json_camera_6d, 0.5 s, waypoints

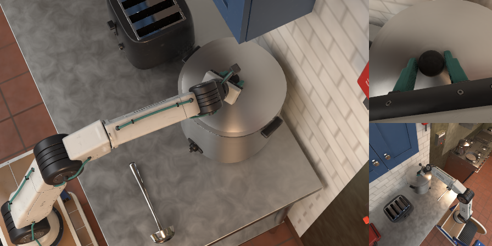R 148 -134 1889, 40 -29 87, 83 52 -21, 47. Camera 2069, -2 -35 -94
{"arm": {"position": [0.148, -0.134, 1.889], "rotation": [0.394, -0.803, -0.446, 0.827, 0.522, -0.209], "gripper": 0.047}}

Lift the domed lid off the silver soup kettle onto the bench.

{"arm": {"position": [0.149, -0.135, 1.891], "rotation": [0.390, -0.804, -0.449, 0.828, 0.520, -0.212], "gripper": 0.033}}
